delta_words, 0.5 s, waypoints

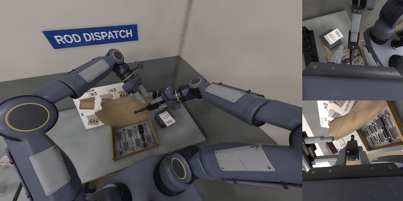R 21 412 336, -79 60 9, 57 78 -27, 30. L -32 378 356, 57 78 -26, -22 -17 -96, 50. Base. Head -23 48. Camera 1588, 0 75 67, 100 0 0

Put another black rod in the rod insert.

R right 0 tipaway 0 close 29 L right 26 down 36 near 13 cw 1 close 40 B500500500
